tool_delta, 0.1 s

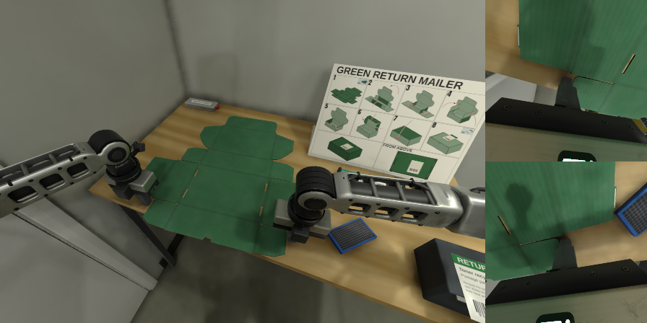R 125 486 196, 0 100 0, 97 -1 -25, 0. L -278 486 300, 0 100 0, 97 0 -25, 0. Base. Head 1 47. Camera 1348, 0 73 68, 100 0 0

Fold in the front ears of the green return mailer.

R500494501501500500500 L501506501500500500500 B500500500
